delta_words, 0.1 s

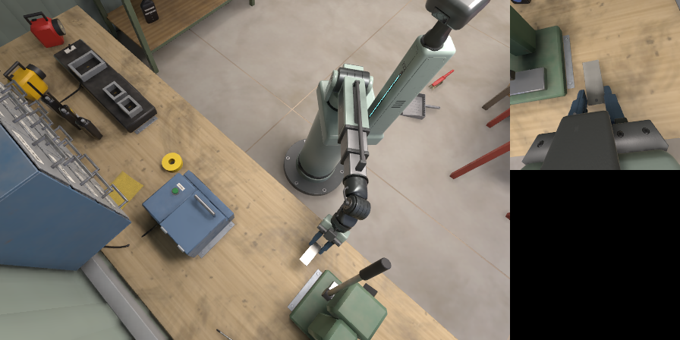R 254 1019 132, -43 78 -45, -72 0 69, 34. Camera 2008, 3 92 39, 100 -3 0

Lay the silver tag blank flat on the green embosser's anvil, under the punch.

R right 12 up 1 near 1 tipaway 0 close 34
